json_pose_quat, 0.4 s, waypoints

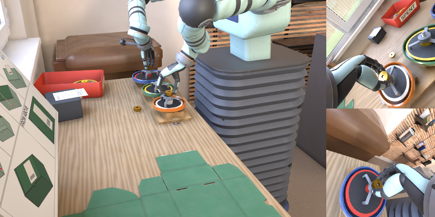R 340 -219 90, 0 0 -100, -64 -77 0, 22, tips 14 23 104, 20 57 105, 6 58 105. L 345 89 89, 0 0 -100, -99 10 0, 23, tips 12 -20 104, 20 -56 105, 5 -56 105. Base. Camera 671 1127 529, -25 -87 -42, -96 29 -2
{"right": {"position": [0.340, -0.219, 0.090], "rotation": [0.002, 0.941, -0.340, -0.001], "gripper": 0.022, "thumb": [0.014, 0.023, 0.104], "index": [0.020, 0.057, 0.105], "middle": [0.006, 0.058, 0.105]}, "left": {"position": [0.345, 0.089, 0.089], "rotation": [0.002, 0.671, -0.742, 0.000], "gripper": 0.023, "thumb": [0.012, -0.020, 0.104], "index": [0.020, -0.056, 0.105], "middle": [0.005, -0.056, 0.105]}, "base": [0.000, 0.000, 0.000]}

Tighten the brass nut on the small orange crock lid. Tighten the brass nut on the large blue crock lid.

{"right": {"position": [0.339, -0.220, 0.090], "rotation": [0.003, 0.856, -0.517, -0.002], "gripper": 0.007, "thumb": [0.014, 0.043, 0.097], "index": [0.018, 0.046, 0.102], "middle": [0.005, 0.048, 0.101]}, "left": {"position": [0.346, 0.089, 0.090], "rotation": [0.002, 0.516, -0.856, -0.001], "gripper": 0.008, "thumb": [0.014, -0.039, 0.099], "index": [0.019, -0.047, 0.103], "middle": [0.005, -0.047, 0.102]}}
